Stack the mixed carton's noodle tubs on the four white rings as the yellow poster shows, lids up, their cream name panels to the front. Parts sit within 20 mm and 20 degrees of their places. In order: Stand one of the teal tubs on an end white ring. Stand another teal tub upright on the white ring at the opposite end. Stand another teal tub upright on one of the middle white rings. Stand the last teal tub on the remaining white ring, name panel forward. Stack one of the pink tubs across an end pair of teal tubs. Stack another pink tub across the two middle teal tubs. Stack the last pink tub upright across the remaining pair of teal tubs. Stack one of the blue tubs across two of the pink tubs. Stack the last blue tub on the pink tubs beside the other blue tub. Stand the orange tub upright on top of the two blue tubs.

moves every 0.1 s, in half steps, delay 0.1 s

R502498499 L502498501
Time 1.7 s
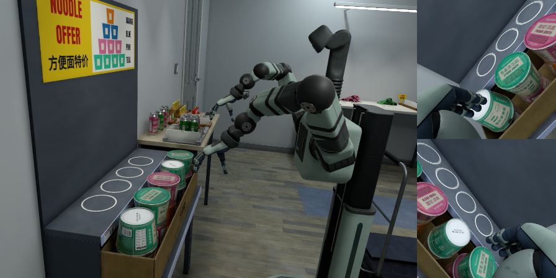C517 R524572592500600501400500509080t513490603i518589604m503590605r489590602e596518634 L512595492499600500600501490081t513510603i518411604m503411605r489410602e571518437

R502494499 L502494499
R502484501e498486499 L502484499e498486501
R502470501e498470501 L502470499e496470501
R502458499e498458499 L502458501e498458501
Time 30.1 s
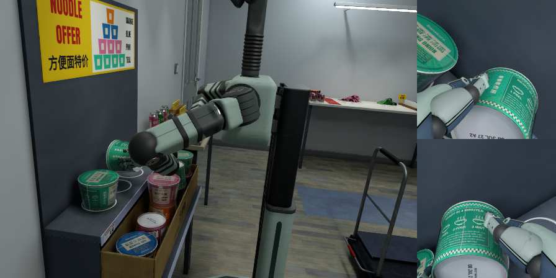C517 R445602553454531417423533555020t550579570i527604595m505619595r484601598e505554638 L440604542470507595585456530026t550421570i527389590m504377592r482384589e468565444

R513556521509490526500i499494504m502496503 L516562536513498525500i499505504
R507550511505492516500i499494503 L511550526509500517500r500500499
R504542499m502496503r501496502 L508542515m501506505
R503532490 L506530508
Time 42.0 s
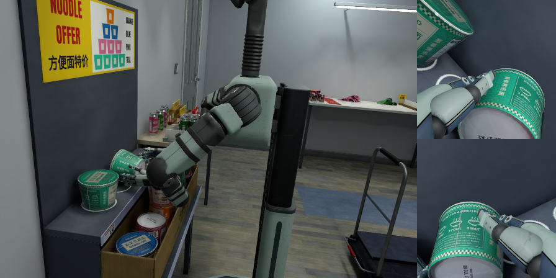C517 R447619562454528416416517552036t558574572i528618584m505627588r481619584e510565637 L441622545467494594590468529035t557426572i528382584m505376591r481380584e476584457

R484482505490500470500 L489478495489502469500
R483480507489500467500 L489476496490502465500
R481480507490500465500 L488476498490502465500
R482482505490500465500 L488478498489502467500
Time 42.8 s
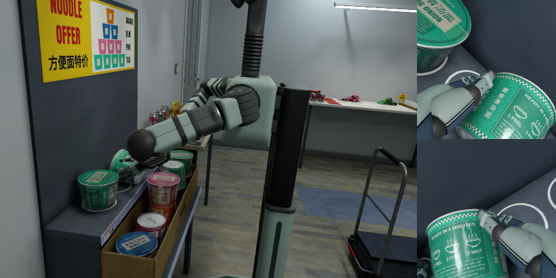C517 R439612564467532411434560546036t558574572i528618584m505627588r481619584e507544641 L435614545473523594568436535035t557426572i528382584m505376591r481380584e465560445

R477490506490502465500e477480487 L480488498486500462500
R477492508490500465500 L478488497486500464500
R475492507490500465500 L477488499486500464500
R475494505490500465500 L477488499486502464500
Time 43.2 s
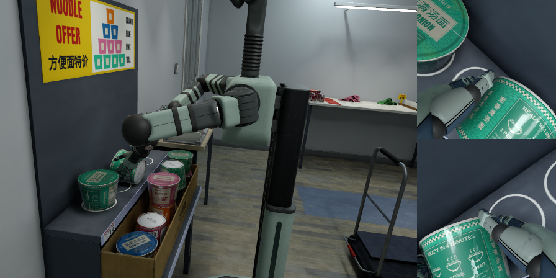C517 R434610566475532409453578540036t558574572i528618584m505627588r481619584e502538639 L430612546481536591550424541035t557426572i528382584m505376591r481380584e461551449

R475496505490500465500 L477490501486502464500e485474541
R475498505490500465500 L478490504488500465500
R475498505490500465500 L477492506488500465500
R475500505490500465500 L477492508488502465500
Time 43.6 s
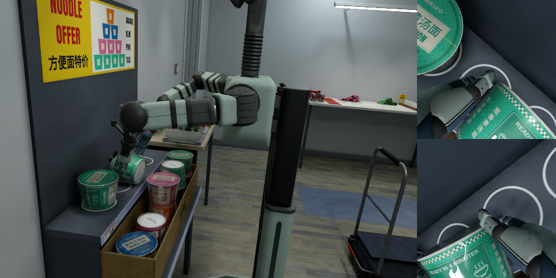C517 R429609568483530406476591533036t558574572i528618584m505627588r481619584e496535634 L425610546493548587529417548035t557426572i528382584m505376591r481380584e458544458

R478500504489502467500 L478494510488502465500
R481500500490502472500 L481496513490500470500
R486500498492500477500i500501499m500499501r500497503 L486498517492500477500i500498497m500495495r500498497
R493500489496500486500i500498502m500496504r501494506 L492498519496500486500i500501500m500499498r500501500
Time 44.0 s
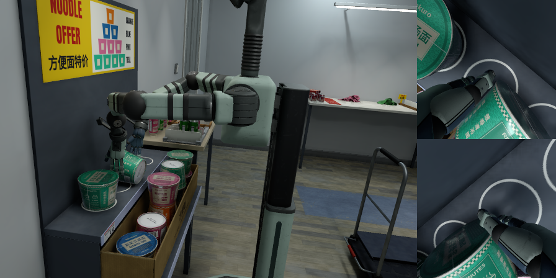C517 R423610569488525404499597526036t558574572i528618584m505627588r481619584e488536626 L420609549507556583508417555035t557426572i528382584m505376591r481380584e456539473

R498498485498500493500i499495505m500493507r501491508 L500500519i499504503m500502502r500504504
R501496484i499492507m500490508r501488510 L505500516500500500500i499505505m500506505r501506505
R500496485i499491507m500487510r502484510 L505500510500500500500i499505504m500505504r501505504
Ri500501499m500499501r501491506 L504498507i501495494m500494494r499494493
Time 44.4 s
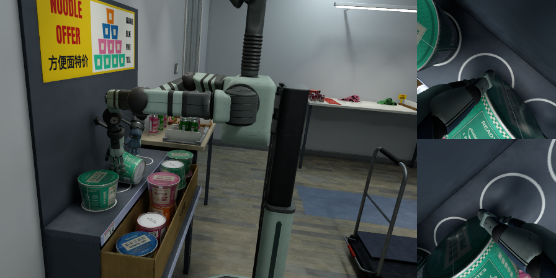C517 R422610567490524403507597523032t558574572i528616586m505621594r482610592e485536623 L419609553511557581503418557032t557426572i527386588m505378593r482385589e457538482

Ri499500500m500500501r500501499 Li501495494m500494494r499494493
R502494488t499501500i499499501m500499501r500502499 Lt498498500i501496496m500496496r499495495
R502494492t497502499i500496503m500496503r501500500 L504496501t496497499i500500499m500501500r500499499
R502486492t496503499i500496504m500495504r501497502 L504488499t496497499
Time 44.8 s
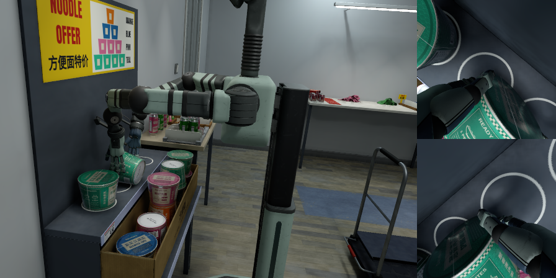C517 R422610566490525404507597524032t557574572i527616586m505621595r483607594e485536622 L419609554511558581503419558035t557426572i528383585m505374589r482382586e457538484

R502478494t495503499i500495504r501495503 L504480501t498499499r500501501
R502474494t496503499i499495504m500496503r500495503 L504476501t498499499i500501501m500504504
R504476493 L506476502t497499499m500505505
R502482492t498502499i499496504r501496502 L505484504t497498499
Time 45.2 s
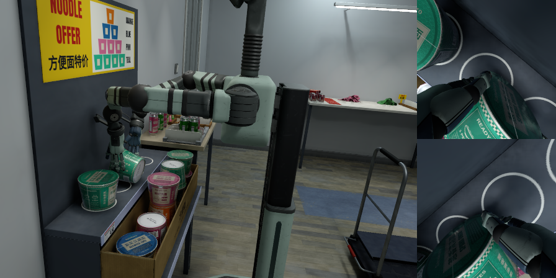C517 R422607567490525404507597524026t553577571i528613588m505619596r483604596e485534623 L419606553511558581503419558032t553423571i528383585m505375589r482382586e457536483

Ri499495504r501496502
Rm499497502
Rr501496502 L503498503
R503494490m499496502r501495502 Lm500503503
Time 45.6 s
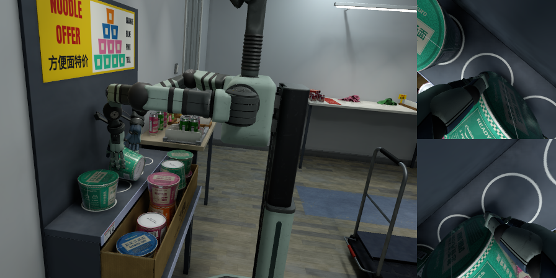C517 R422605567490525404507597525023t551579570i527612590m505617597r483603597e486533623 L419605553511558581503419558030t550421570i528383585m505375590r482382587e457535483

Rm500496503r501495502
Ri499495504m500495503r501495503 Li501501501
Rm500495504r501495503 Lr499501500
Rm500495503r501495503
Li500502502
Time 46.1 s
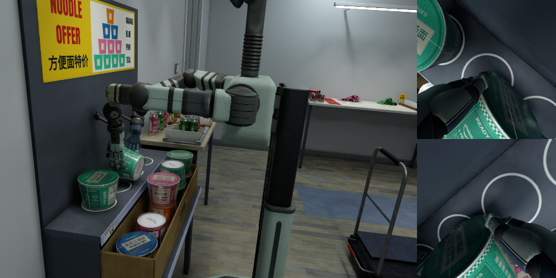C517 R422605567490525404507597525021t551579570i527610591m505615598r484600599e486533623 L419605553511558581503419558030t550421570i528382585m505375590r482382586e457535483

R503494490497498503500 L506496506
R507490496500500508500 L509492511506504506500
R513482506502504515500 L513486521510506514500i500502502m500503503
R522472517505506525500 L520480531514508523500
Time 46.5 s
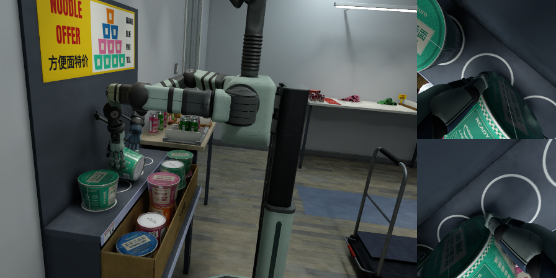C517 R422605568489526404505596526020t551579570i527610591m505614599r484599599e487533624 L419604554511558581505419558030t550421570i528383585m505375590r481383587e457535483

R530468526508508530500 L525476541516510530500
R533474529510510535500 L528480544517510534500
R530482530510510535500i499496503m500495503r501497501 L528488546519510535500m500502502r500500499e498524480
R529490530510510535500 L526496546519512535500
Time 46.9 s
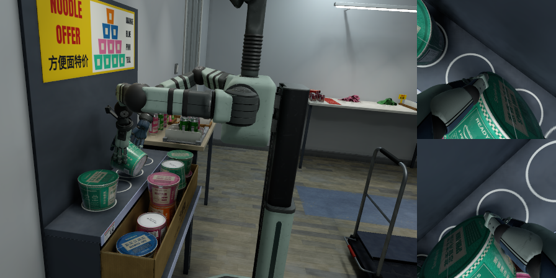C517 R427600574478530407488593534020t551579570i527610591m505614599r484599600e498529635 L423600561505553585525417551029t550421570i528383586m505375591r481383587e456535476

R529496528510510535500m500495503e561518540 L524500543519512533500
R530498526510508535500m500494503r501497501e565526539 L524502543519512533500
R531498528510508536500e565526533 L526502546519512533500
R529500528510508535500m500495503 L526502546519512533500i500502502
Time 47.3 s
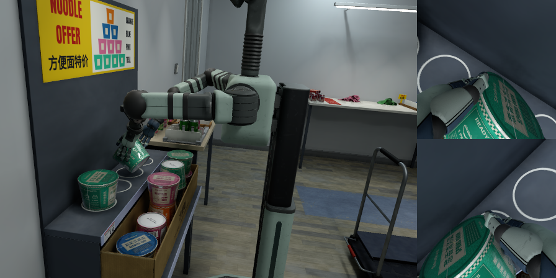C517 R433599582463532413469584544019t551579570i527609592m505613599r484598600e512532644 L427601569500545589548422539029t550421570i528383586m505375590r481383587e456540474

R528502525510510535500r501498501 L526504546519512535500m500502501
R528506525510510535500 L524504543517514534500
R528506525510508535500 L524506543517514532500
R525508527512508535500 L522508544519514533500
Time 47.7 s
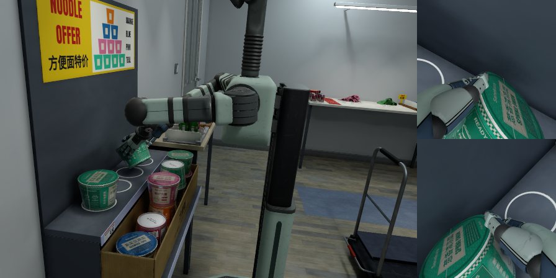C517 R437601589450530419455571554019t551579570i527609592m505613599r484597600e525537649 L431602577497536593567432529029t550421570i528383586m505376590r481383587e457546474

R523510526512508537500m500494504r501497501 L521510546519514533500r500501500
R523516526510508536500i500496502 L522514544517512532500
R523520528510508535500 L522518544518512531500i501503502
R519524527512508535500 L519522546518514531500m501501502
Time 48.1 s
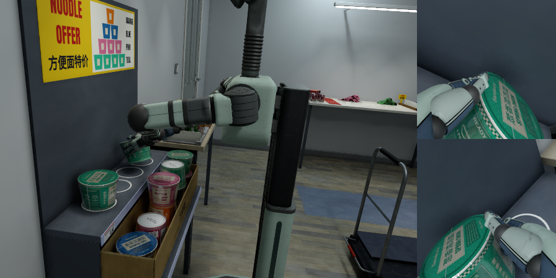C517 R442604598436523427443550565019t551579570i527609592m505613600r485596600e533543651 L434605586498525597586451515029t550421570i528383585m505376590r481383587e458552479

R517526526512508535500i500497502 L516526545517514532500
R517528526512508535500 L516528543517514532500m500501501
R515526526512506535500 L517524541516514530500i500502502
R512520516508504528500 L515518534513512525500
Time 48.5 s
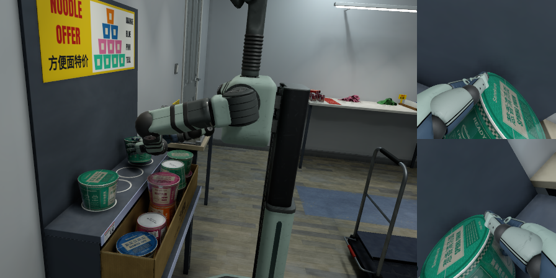C517 R446609606426514434440529574018t551579570i527608592m505612600r485595600e529551649 L436610595501515599596471504029t550421570i528384586m505376591r481384588e462560489

R506512506505502518500i500495504r501496502 L512510522509508517500r500499499
R502504499503500511500 L511504512
L511500505504504501500i500503502
Rr500498501
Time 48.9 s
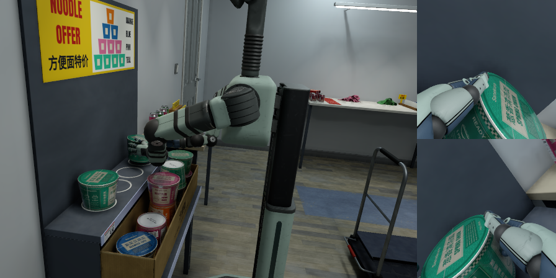C517 R447613610422507438440516578017t551579570i527607594m505611601r485594601e525559645 L437613599503510599599485498029t550421570i528383586m505376591r481383588e467566496

Ri500496502m501495502
hold
hold
Rr501498500
hold
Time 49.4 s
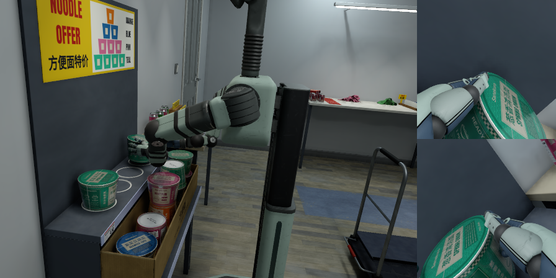C517 R447613610422506438440516578016t551579570i527605594m505610601r485593602e525560645 L437613599503509600599485498029t550421570i528383586m505376591r481383588e467567496

Lr501500500
Rr501499501
hold
Rm500497502r500499501
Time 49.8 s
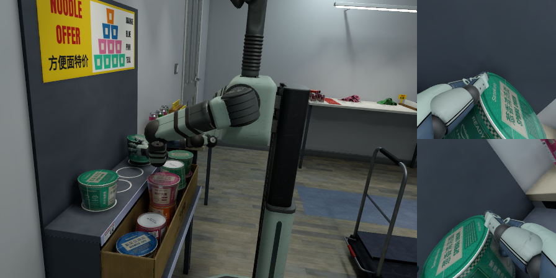C517 R447613610422506438440516578016t551579570i527605594m505610601r485593601e525560645 L437613599503509600599485498029t550421570i528383586m505376591r482383588e467567496

Rm500496502
hold
Ri500497502
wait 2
Lr500501500
Rm501496503
hold
Li501502501m500504504r499498498
hold
R499504491 L509506505i500502502m500502502r500499498
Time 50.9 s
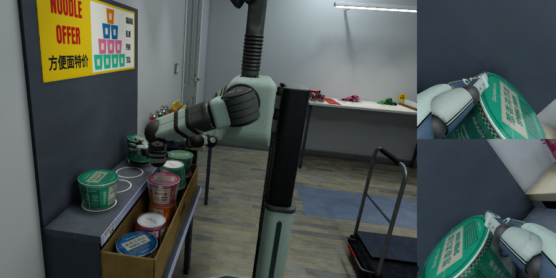C517 R447613610422506438440516578017t551579570i527606594m505611601r485594602e525560645 L437613599503509600599485498029t550421570i528383586m505376591r482384588e467567496

R499516491 L509518505i500503502
R497528491 L509530505
R496534493 L509538505
R498528493 L511534504
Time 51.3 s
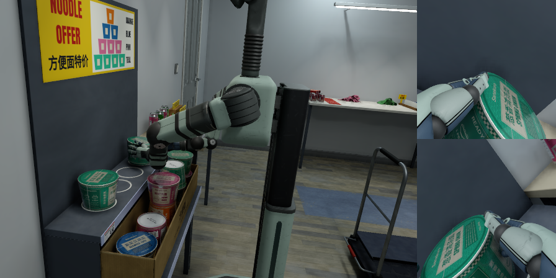C517 R447617610422506438440516578017t551579570i527606594m505611601r485593602e523562644 L437616600503508600599485498029t550421570i528383586m505376591r481383586e469570497

R499520491i499497502e500518492 L511524504
R502512494t501499500i499501500m499499500r500502499 L510512501t501501500i498502502m499501501
R504506499t504497501i500508495m499508495r498514493 L507506498t503502501i498501501m500498499r500499499
R505500506t506495502i501513490m498515488r496523485 L503502490t503502501i498499499m500496496r500498498
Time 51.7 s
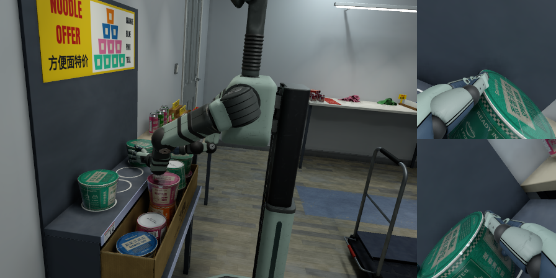C517 R447622611422506438439515578016t551579570i527604595m507610601r485594601e523566642 L437621600503508600599486498029t551422570i530383585m505377592r482383586e472574499

R509498513t506496502i502512489m498515488r497519487 L496500484t505503502i499498498
R512496514r498513488 L491496481t505504502i500496495
R512494510r499506494 L493496483t504503501i500497496
R507496504i500501499
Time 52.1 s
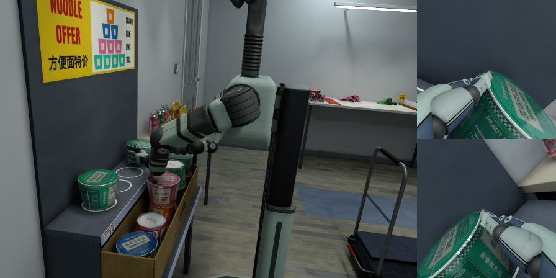C517 R449622613423506437438516577035t557574572i528617585m505627589r482616587e524565643 L436622598505508600599485496033t556425572i528384586m505376591r481381584e471573497

hold
hold
hold
hold
hold
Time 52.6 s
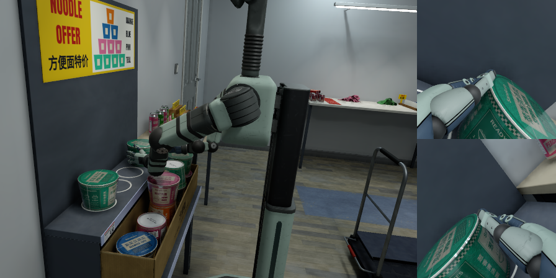C517 R449622614423506437438516577036t558574573i528618584m504627588r481620584e524565643 L435621597505508600599485496034t558427573i528384586m505376591r481381584e470573496

L502498494
L500498492
hold
hold
hold
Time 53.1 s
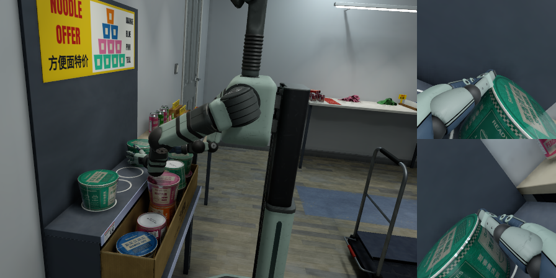C517 R449622614423506437438516577036t558574573i528618584m504627588r481620584e524565643 L435622596505508600599485496034t558427573i528384586m505376591r481381584e470573496

R502478501 L504478501
R502456501 L504454501
R502434501500500500500 L502430501
R501422498499500498500 L502420499
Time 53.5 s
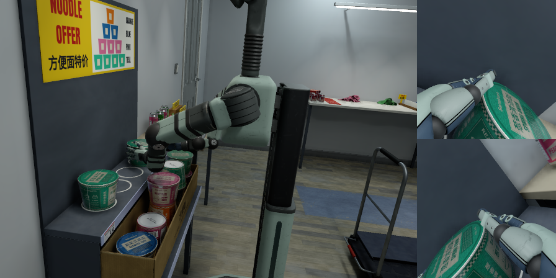C517 R449616614423506437439516577036t558574573i528618584m504627588r481620584e526562645 L435616596505508600599484497034t558427573i528384586m505376591r481381584e468569495

R499424498498498493500 L504424495499498498500
R497436495497494489500 L503438490499496491500
R492452491495492482500 L502458486497494482500
R487466488492490472500 L501472482495490475500
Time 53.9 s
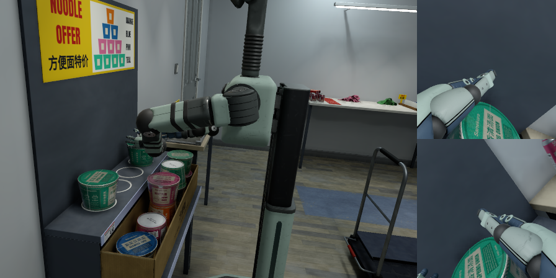C517 R449601613425509435438522575036t558574573i528618584m504627588r481620584e536549650 L436601595503509600598480499034t558427573i528384586m505376591r481381584e461557490

R484472485491488468500 L501480477494488473500
R482474482492486466500 L501480475494488473500
R483476480492486466500 L499480475494488473500e494492467
R481478480494488467500 L497482474494488473500
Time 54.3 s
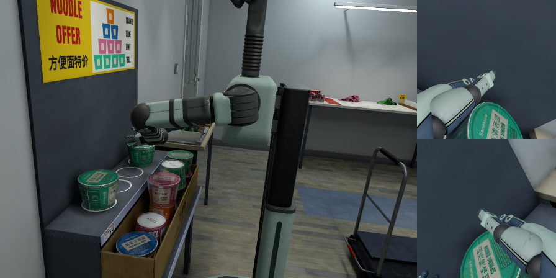C517 R445595610434520428439541567036t558574573i528618584m504627588r481620584e546541651 L435597591496514599591460509034t558427573i528384586m505376591r481381584e458551483

R480482477494488465500 L498484472492490472500
R477482474492488464500 L497484470492490472500
R475484471492488464500 L494484467493490475500
R474486469494488467500 L494486465493488475500
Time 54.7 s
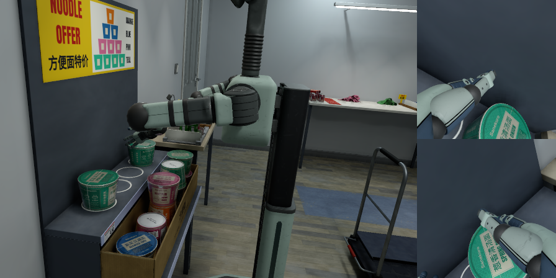C517 R441592605447531421446560559036t558574573i528618584m504627588r481620584e542538652 L434594585492520598580443519034t558427573i528384586m505376591r481381584e457550476

R472488462494488467500e420482488 L494486458495488475500
R470488453496488465500e412478481 L494486452495490475500
R470492441496488465500e404476473 L492488439496488478500e500496460
R467490429497488468500e399472463 L493488429497486482500
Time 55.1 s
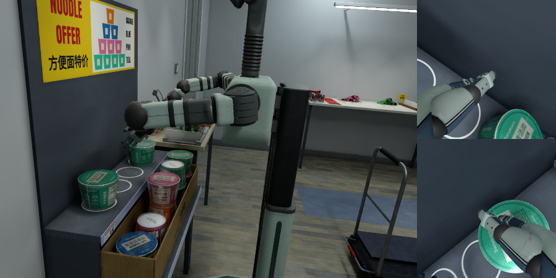C517 R434589597463538415458575552036t558574573i528618584m504627588r481620584e526534649 L432592576488526596567431527034t558427573i528384586m505376591r481381584e457548471

R468494415500484473500e397476454 L499492416499484489500
R467494404503480478500 L503492409501482496500
R470498401503476482500 L507494410501478502500
R471500403504470489500 L511498418500472506500
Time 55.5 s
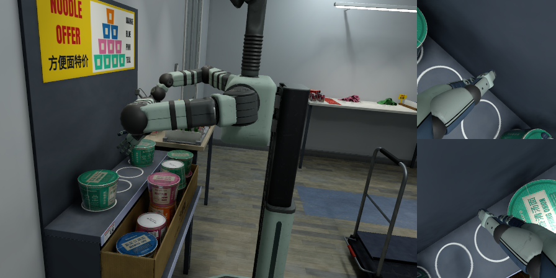C517 R428589581480543412467582548036t558574573i528618584m504627588r481620584e505528640 L431590561480527594558426534034t558427573i528384586m505376591r481381584e458547458

R473500416503468490500 L512498433500470506500
R476500430503468490500 L510496447499470504500
R480500450502474492500 L507496464499476502500e498500514
R487500469502482494500 L505494478500482500500e497502518
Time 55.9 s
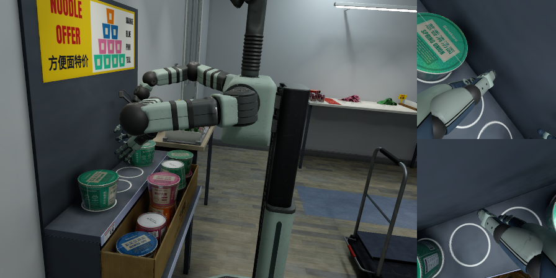C517 R422589562507546411464584541036t558574573i528618584m504627588r481620584e488525625 L432590544457526587552428547034t558427573i528384586m505376591r481381584e459545453

R496500486
hold
hold
L502498499
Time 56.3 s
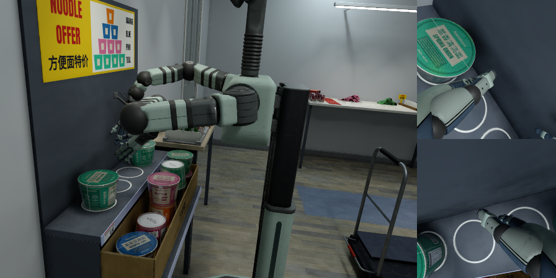C517 R421589559512546412464584539036t558574573i528618584m504627588r481620584e483524619 L432590542453526584549428549034t558427573i528384586m505376591r481381584e459545455

hold
hold
B500494500
R502498499 B500483500
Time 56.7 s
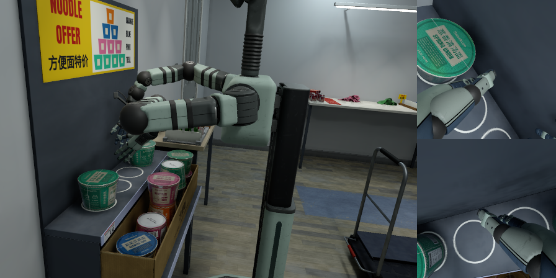C517 R421589559512546412464584539036t558574573i528618584m504627588r481620584e483524619 L432590542453526584549428549034t558427573i528384586m505376591r481381584e459545455

B500471500
B501460500
B501451500
L504498507 B501445500
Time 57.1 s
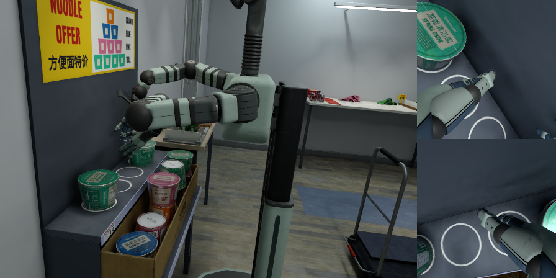C517 R422589572512546412464584540036t558574573i528618584m504627588r481620584e485524630 L433590555453526584549428549034t558427573i528384586m505376591r481381584e460545466

B501441500
B501440500
B501442500
B500447500
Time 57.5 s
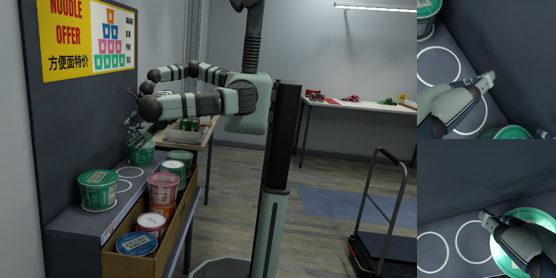C517 R425589598512546412464584539036t558574573i528618584m504627588r481620584e487524654 L436590581453526584549428549034t558427573i528384586m505376591r481381584e463545490

B500452500
B501460500
B501471500
B500483500
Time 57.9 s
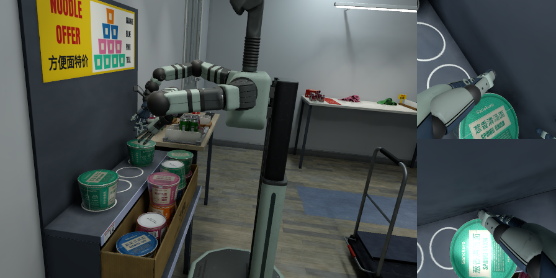C517 R428589618512546412464584539036t558574573i528618584m504627588r481620584e490524675 L439590601453526584549428550034t558427573i528384586m505376591r481381584e465545511

hold
hold
hold
hold
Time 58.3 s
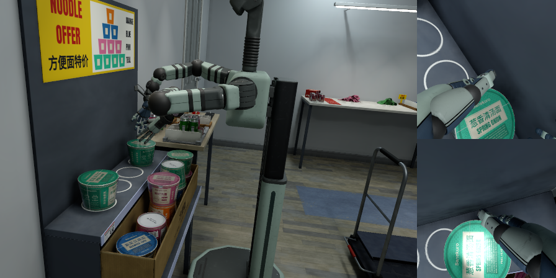C517 R428589619512546412464584540036t558574573i528618584m504627588r481620584e490524679 L439590602453526584548428549034t558427573i528384586m505376591r481381584e466545515

hold
hold
hold
hold
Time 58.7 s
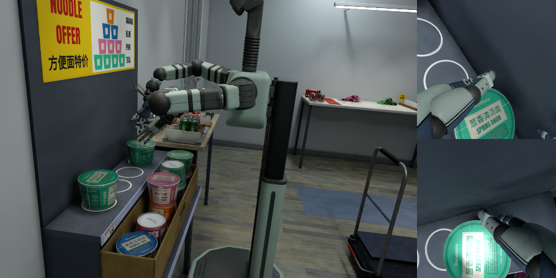C517 R428589620512546412464584539036t558574573i528618584m504627588r481620584e491524679 L439590603453526584549428550034t558427573i528384586m505376591r481381584e466545516

hold
R505514497 L510514501
R506534500 L515532505
R508552502 L513550504
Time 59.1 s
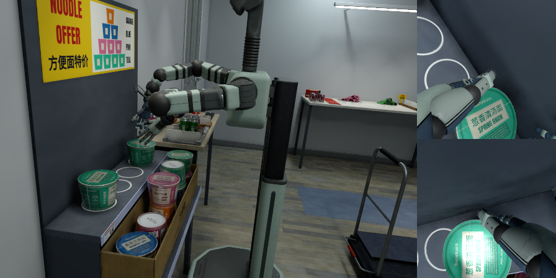C517 R428591620512546412464584539036t558574573i528618584m504627588r481620584e490524680 L440592603453526584549428549034t558427573i528384586m505376591r481381584e466546516

R506560500 L508560502
R505560497 L504560501
R504550493i500499501m500502498r500498502 L503550503i501496496m500496495r500503504
R505530489i499496504m500499501r501495505 L500528506i500499499m500499498r501506506
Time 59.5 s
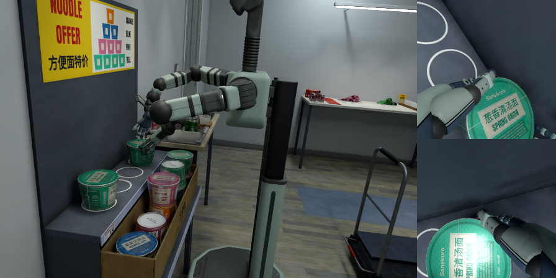C517 R429604620512546412464585539036t558574573i528618584m504627588r481620584e489531679 L441604604452526584548428550034t558427573i528384586m505376591r481381584e468553514

R507512485i499493507m500495504r501492507 L500512513i500502502m500502502r501509508
R507500485i499491508m500493507r501490508 L500502515i499506505m500505504r501512509
R506498487i498487509m500494505r502487510 L501498511i499506505m500505504r502515509
Ri500501499m500506493r500497503 L500496506i501495494m500494493r500503502
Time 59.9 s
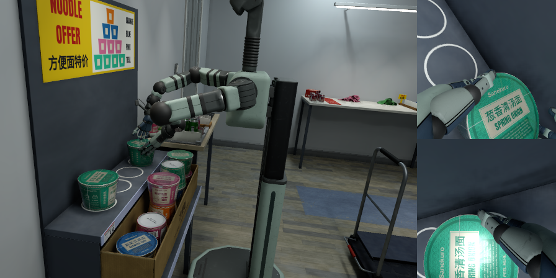C517 R429607618512547412464584540031t558574573i527613589m504622593r482611591e489533678 L440608606452526584548428550032t558427573i528387589m505378594r482391593e468554516

R506496487498498501500i500501499m500506494r500499501 Lt499499500i501494494m500494493r500499499
Rt498501500i500501499m500505495r500499501 Lt498498500i501495495m500495495r500499500
R504494493i500497503m500501499r501496503 L503492505t496497499i500499499m500499499r501504503
R504488495 L501486504t497498499
